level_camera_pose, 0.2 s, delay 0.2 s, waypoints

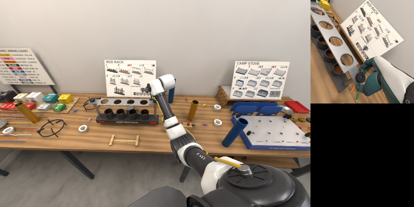R 1 513 597, 1 100 1, -42 0 91, 35, tips 15 22 124, 24 72 126, 6 72 125, -10 40 62, -21 39 56. Base. Head -28 42. Camera 763, 0 67 74, 100 0 0
R500628399501600501458500591035t500500500i500500500m500500500r500500500l500500500 B500500500 E500500

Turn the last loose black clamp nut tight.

R500628399500600501404500526036i500499499r500500503l500499503 B499501500
